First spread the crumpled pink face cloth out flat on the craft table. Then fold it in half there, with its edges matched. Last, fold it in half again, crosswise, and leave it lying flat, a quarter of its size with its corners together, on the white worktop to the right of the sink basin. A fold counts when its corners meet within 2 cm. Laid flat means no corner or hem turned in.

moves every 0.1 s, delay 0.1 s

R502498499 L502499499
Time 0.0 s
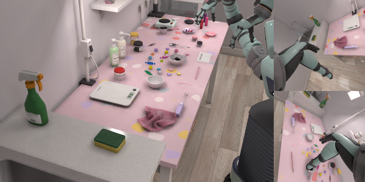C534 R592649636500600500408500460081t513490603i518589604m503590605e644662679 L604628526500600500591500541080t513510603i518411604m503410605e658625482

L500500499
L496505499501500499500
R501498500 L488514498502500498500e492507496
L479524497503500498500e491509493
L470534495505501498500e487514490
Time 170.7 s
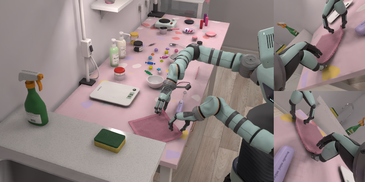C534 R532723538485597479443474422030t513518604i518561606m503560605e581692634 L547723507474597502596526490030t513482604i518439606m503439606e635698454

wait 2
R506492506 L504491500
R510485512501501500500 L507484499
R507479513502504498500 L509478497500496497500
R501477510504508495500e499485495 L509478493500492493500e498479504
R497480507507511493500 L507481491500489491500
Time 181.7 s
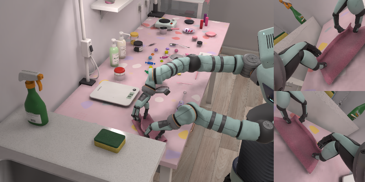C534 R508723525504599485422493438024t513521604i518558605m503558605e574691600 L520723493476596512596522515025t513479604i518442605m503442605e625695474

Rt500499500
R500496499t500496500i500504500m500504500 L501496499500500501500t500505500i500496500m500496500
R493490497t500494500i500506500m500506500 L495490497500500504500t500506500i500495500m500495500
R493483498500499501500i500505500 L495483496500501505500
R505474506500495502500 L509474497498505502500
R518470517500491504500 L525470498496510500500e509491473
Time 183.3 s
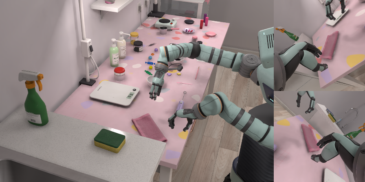C534 R525705544492598484454482413036t513515604i518564605m503564605e579687629 L545705490483598505594517470036t513485604i518437605m503437605e638689450

hold
R502498500
L501498500
hold
L501498500
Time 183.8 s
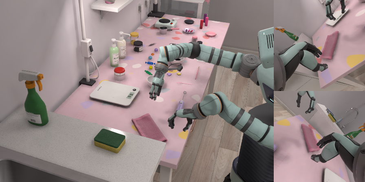C534 R525705544492598484454483413036t513515604i518564605m503564605e579687629 L545705490484599505594517470036t513485604i518437605m503437605e638689451

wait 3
Lt500501501i500498501m500501500
Lt500508501i499490501m500511493
Lt500517501i497483501m501524478
Lt500521499i495482499m502524468
Lt500518498i496485497m501513467
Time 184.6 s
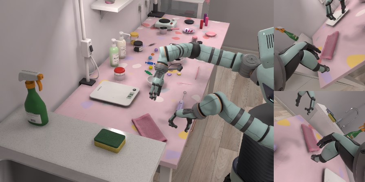C534 R525705544492598484454483413036t513515604i518564605m503564605e579687629 L545705490484599505594517470049t512501606i515419606m504460584e638689451

Lm501503480
Lm500500491
Lm500500497
Lt500496501i500501500
L497500505496504503500t500491501i500507501
L489504511490510506500t500491501i500508501
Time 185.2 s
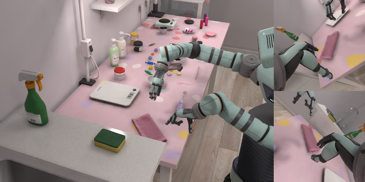C534 R525705544492598484454483413036t513515604i518564605m503564605e579687629 L545705490484599505594517470059t513510603i513412604m505463563e638689451

L484507516486515508500i500507501
L481508519485518510500t500495501i500507501m500500499
L480509519484519510500t500499500i500501500
L480509518483519511500i500500499
L481508519483519511500i500499500
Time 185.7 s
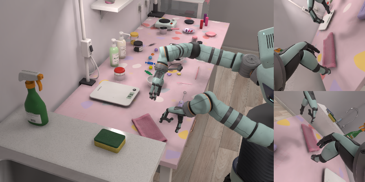C534 R525705544492598485454483413036t513515604i518564605m503564605e579687629 L533710499466593486575518437044t513499605i513422606m505463562e629693463

L481509519483519511500m500500501
L481509518484518511500
L483509516485517510500
L487511513487515508500
L490514510490511506500
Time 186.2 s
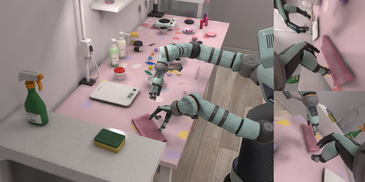C534 R525705544492598484454483413036t513515604i518564605m503564605e579687629 L521716508442578475546506411045t513500605i513422606m505463563e624696478

L494516507493507505500
L498516504496505503500
L501514502
L502513500499500501500
L503508500
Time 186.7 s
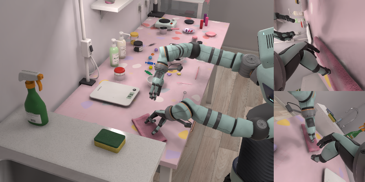C534 R525705544492598484454483413036t513515604i518564605m503564605e579687629 L517725511436572475536500407045t513500604i513422606m505463563e623700482

L504502500500500500500
L503502499
hold
Lt503499500i502499500
Lt502495500i501503500
hold
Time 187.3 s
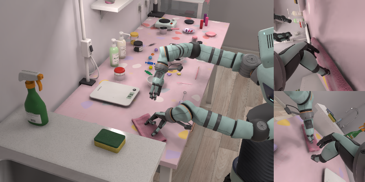C534 R525705544492598484454483413036t513515604i518564605m503564605e579687629 L518726511435572475536500407045t510500604i511422605m505463563e623701482

Lt502494500i501504500
Lt503495500i502505500
Lt503495500i502505500
Lt503495501i502506501
Lt503495501i502507501
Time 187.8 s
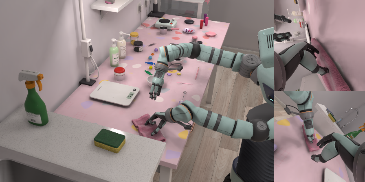C534 R525705544492598484454483413036t513515604i518564605m503564605e579687629 L517726511435572475536500407039t510495604i511425605m505463563e623701482

hold
hold
hold
Li501504500
Lt502497500
Li501504500
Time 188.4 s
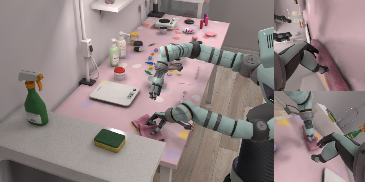C534 R525705544492598484454483413036t513515604i518564605m503564605e579687629 L518726511435572475536500407033t510492605i511429605m505463563e623701482

Lt503497500i502505500
Lt503496500
Lt503496500i502505500
Lt503496500i501505500
Lt503496500i501505500
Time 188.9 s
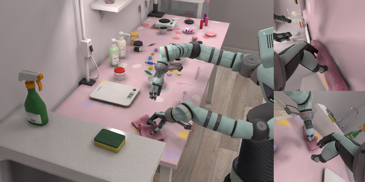C534 R525705544492598484454483413036t513515604i518564605m503564605e579687629 L517726511435572475536500407029t510489604i512432605m505463563e623701482

Lt502496500i501505500
Lt502495500i501505500
Li501505500
Lt502496500i501505500
Lt502496500i501505500
Lt502496500i501505500
Lt502496500i501505500
Lt503496500i501505500
Lt503496500i501505500
Lt502496500i501505500
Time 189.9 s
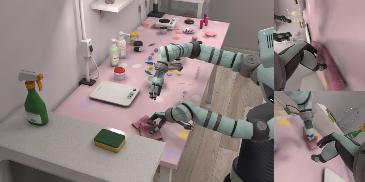C534 R525705544492598484454482413036t513515604i518564605m503564605e579687629 L518726511435572475536500407017t510481604i512438605m505463563e623701482

Lt502496500i501506500
Lt502496500
Lt502496500i501506500
Lt502495500i501507500
Li501507500
Lt502495500i501508500
Li501508499
Lt502495500i501509499
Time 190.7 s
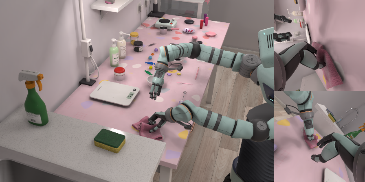C534 R525705544492598484454482413036t513515604i518564605m503564605e579687629 L518726512435572475536500407009t511476605i512444606m505463563e623701482

Lt502495500i501509499
Lt502494500i501505499
Lt502493500i501503499
Lt502493499
Lt502492499
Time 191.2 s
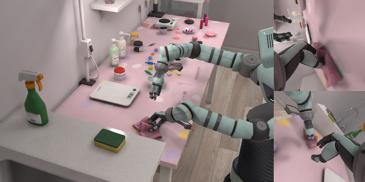C534 R525705544492598484454483413036t513515604i518564605m503564605e579687629 L518726511435572475536500407004t510471605i513447606m505463563e623701482

L502502499t503494499i501506499
Lt504485495i503516495m500501498
Lt505476489i505525489m500500497
Lt506471486i506529486m500500497
Lt505473487m500500497
Lm500500497
hold
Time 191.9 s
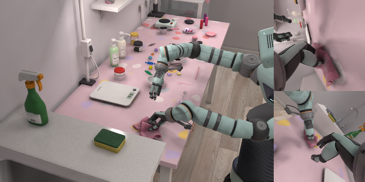C534 R525705544492598484454482413036t513515604i518564605m503564605e579687629 L517726512435572475536500407000t511467604i513450606m505463559e623701482

Lm500500497
hold
Lm500500498
L504492498m500500498
L505479498m500500498
L507468498m500500498
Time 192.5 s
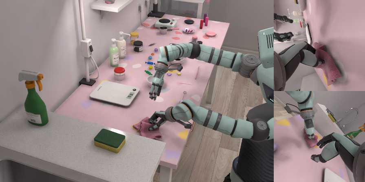C534 R525705544492598484454483413036t513515604i518564605m503564605e579687629 L518722511435572475536500407000t511467604i513450606m505463555e623699481

L510462499m500499498
L513462499e502482493
L514465497
L513469497
L511473499
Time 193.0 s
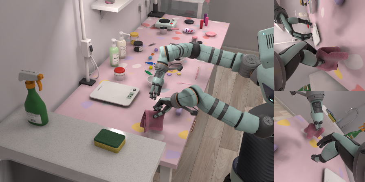C534 R525705544492598484454483413036t513515604i518564605m503564605e579687629 L523703510435572474536500407000t511467604i513450606m505462553e624690476

L508483500
L505493499
hold
hold
L502499500
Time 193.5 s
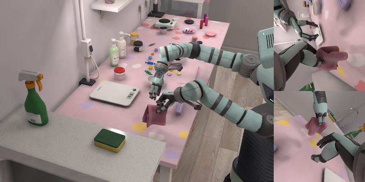C534 R525705544492598484454483413036t513515604i518564605m503564605e579687629 L525699510435572475536500407000t511467604i513450606m505462553e625688475

hold
hold
hold
hold
hold
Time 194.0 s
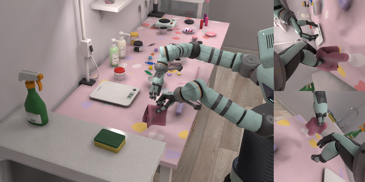C534 R525705544492598484454483413036t513515604i518564605m503564605e579687629 L525699510435572474536500407000t511467604i513450606m505462553e625688475

L502499500
hold
hold
hold
hold
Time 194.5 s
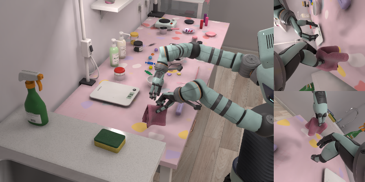C534 R525705544492598484454483413036t513515604i518564605m503564605e579687629 L524699510435572475536500407000t511467604i513450606m505462553e625688475

hold
hold
hold
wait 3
L506486488506495500500
L510472476512490500500
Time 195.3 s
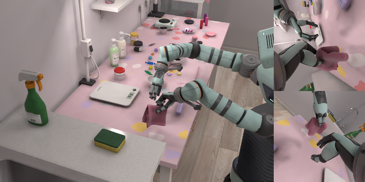C534 R525705544492598484454483413036t513515604i518564605m503564605e579687629 L525697508436573475540503408000t511467604i513450606m505462553e626687473

L513465470515488500500
L513462467516486500500
L513462466516485500500
L512462466516485501500
L509465466516486503500e512490483
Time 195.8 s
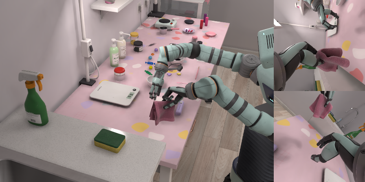C534 R525705544492598484454483413036t513515604i518564605m503564605e579687629 L531678491442579482562529427000t508467604i513450606m505462553e632681460

L505469467516486506500
L498476469514486512500
L491483470512486517500
L487487471511486519500
L485488472510486520500
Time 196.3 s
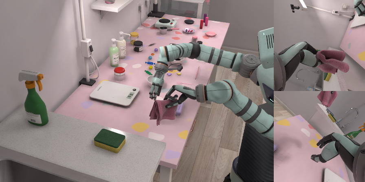C534 R525705544492598484454483413036t513515604i518564605m503564605e579687629 L528665473428568485566561456000t507466604i513451606m505462553e637683452

L484491470509487520500
L483496469508489518500
L482502467506492515500
L483506468505494512500
L485508471504495510500
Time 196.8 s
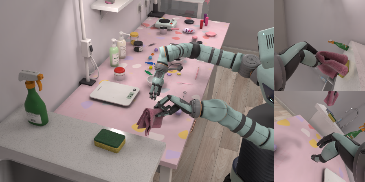C534 R525705544492598484454483413036t513515604i518564605m503564605e579687629 L518663457415548479552582477000t505466603i513451606m505462553e636690453

L487507476503496508500
L490505481502497506500
L494503485501498505500
L500500492
L504498498
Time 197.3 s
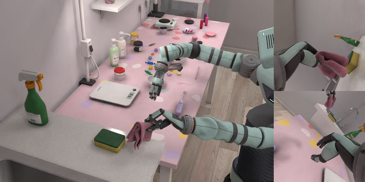C534 R525705544492598484454483413036t513515604i518564605m503564605e579687629 L511666445411538476543589483000t505465603i513451606m505462553e631687460

hold
hold
hold
hold
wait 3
L504508503503501504500
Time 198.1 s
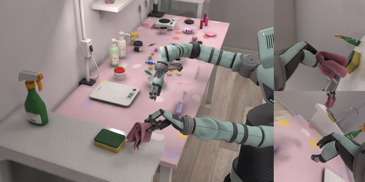C534 R525705544492598484454483413036t513515604i518564605m503564605e579687629 L511666445411538476543589483000t505465603i513451606m505462553e631686461

L504516504505503508500
L507518500505504509500
L513514497505504509500
L518511495505504509500
L519509493505504509500
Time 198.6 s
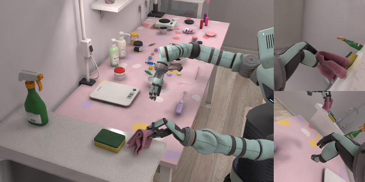C534 R525705544492598484454483413036t513515604i518564605m503564605e579687629 L514674443405526485528595489000t505465603i513451606m505462553e634701456

L519508493504504508500
L520508493503503507500
L519508494503503506500
L517508494502503504500
L513509496
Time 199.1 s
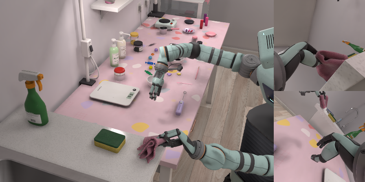C534 R525705544492598484454483413036t513515604i518564605m503564605e579687629 L522679440402516491516598494000t505464603i513451606m505462553e640710450

L509508498
L506504501
hold
hold
L502498501
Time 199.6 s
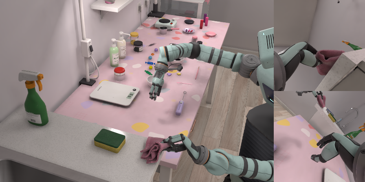C534 R525705544492598484454483413036t513515604i518564605m503564605e579687629 L525682438401515492516599493000t505464603i513451606m505462553e643715447

hold
L503498501500500499500
L508500499503500498500
L513502497505500497500
L515503497505500497500
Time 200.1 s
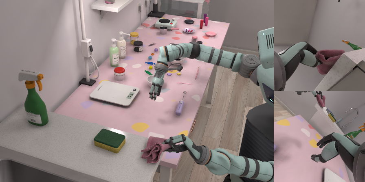C534 R525705544492598484454483413036t513515604i518564605m503564605e579687629 L527683437402519493519598497000t505464603i513451606m505462553e645718446

L514504498504500497500
L513505498504501497500
L512504498503501498500
L508502499502500499500
hold
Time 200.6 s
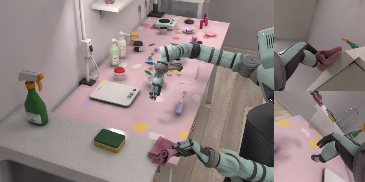C534 R525705544492598485454483413036t513515604i518564605m503564605e579687629 L533686436403524495524597503000t505465603i513451606m505462553e649725446

hold
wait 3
L502497502
L502497503
hold
hold
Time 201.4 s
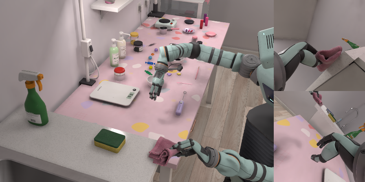C534 R525705544492598484454483413036t513515604i518564605m503564605e579687629 L533686436403524495524597504000t505465603i513451606m505462553e648726447

hold
L497493503500500501500
L492488505501500503500
L489488506502499502500
L487491507503499500500
L486493508
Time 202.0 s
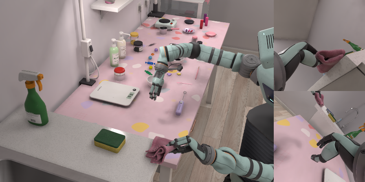C534 R525705544492598485454483413036t513515604i518564605m503564605e579687629 L528682438403522494521598506000t505465603i513451606m505462553e643722450

L486494507501500499500
L486496507501499497500
L486497508500498497500
L486498508499498497500
L486498508499498497500
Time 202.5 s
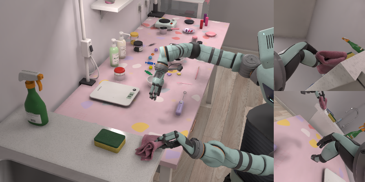C534 R525705544492598485454483413036t513515604i518564605m503564605e579687629 L519681441404526493525597507000t504465603i513451606m505462553e636713456

L488498508499499497500
L491498506499499498500
L497497503500499499500
hold
hold
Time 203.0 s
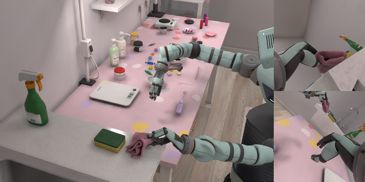C534 R525705544492598484454483413036t513515604i518564605m503564605e579687629 L512681443405529491528596507000t504465603i513451606m505462553e632705459

hold
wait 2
L505499502
L506499502
hold
hold
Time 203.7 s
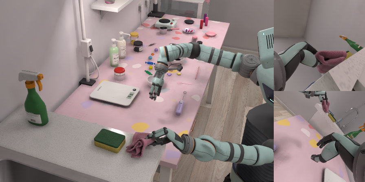C534 R525705544492598484454483413036t513515604i518564605m503564605e579687629 L513681443405529491529596507000t504465603i513451606m505462553e632706459

hold
L507502503503500499500
L510506501506500498500
L512507500507500497500
L513506499506500498500
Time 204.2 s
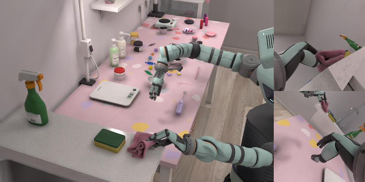C534 R525705544492598485454483413036t513515604i518564605m503564605e579687629 L515684443406533493531594514000t504465603i513451605m505462553e632715462

L514505497505500498500
L514503496504500499500
L514501496
L513500497
L508499499500500500500
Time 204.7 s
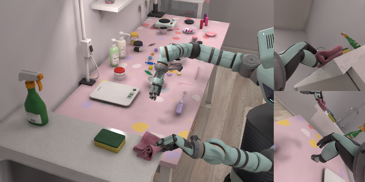C534 R525705544492598484454483413036t513515604i518564605m503564605e579687629 L521686441406534495533592519000t504465603i514451605m505462553e635723463

hold
L502498501
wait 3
L501497500
hold
hold
